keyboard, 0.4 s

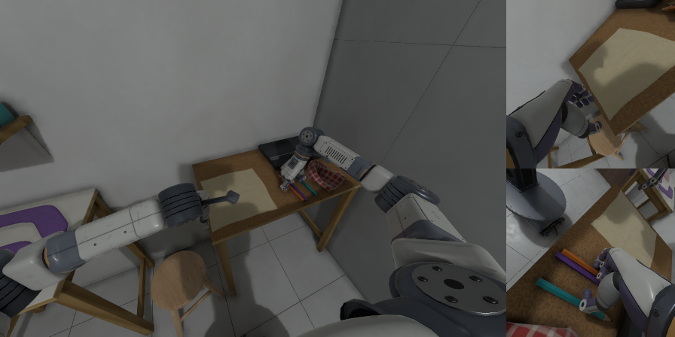R 175 516 513, 22 97 11, -85 25 -46, 29, tips 16 16 107, 16 78 107, 6 44 74, -10 40 66, -22 39 59. L -149 459 316, 1 100 0, 24 0 -97, 44, tips 15 -17 124, 21 -77 125, 4 -76 125, -12 -77 122, -28 -79 109. Camera 520, 0 63 77, 100 0 0

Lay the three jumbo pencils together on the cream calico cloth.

R> d25 f1 w12 j2
